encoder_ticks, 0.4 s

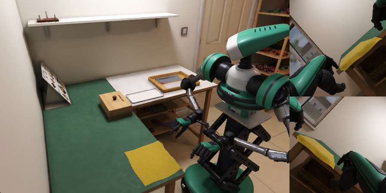R joints 11 51 -64 128 -59 -64 90, 408 -109 16, 68 1 -73, 73 9 68, 32, tips 15 14 124, 15 79 125, 7 44 74, -10 40 66, -21 39 60. L joints 31 52 -84 127 -53 -75 95, 414 107 13, 68 2 -73, -73 9 -68, 32, tips 15 -14 125, 15 -79 125, 6 -43 74, -10 -40 66, -21 -39 59. Torso joints 245. Base. Camera 1017 700 815, -40 -79 -47, -89 45 0
2171,2623,1323,3503,1380,1315,3075,32,15,14,124,15,79,125,7,44,74,-10,40,66,-21,39,60,2403,2642,1094,3487,1446,1193,3130,32,15,-14,125,15,-79,125,6,-43,74,-10,-40,66,-21,-39,59,245,0,0,2048

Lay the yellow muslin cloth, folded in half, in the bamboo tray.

2179,2591,1320,3432,1293,1328,3142,32,15,14,124,15,79,125,7,44,73,-10,40,66,-21,39,60,2402,2604,1091,3413,1368,1201,3183,32,15,-14,125,15,-79,125,6,-43,74,-10,-40,66,-21,-39,59,245,0,0,2048
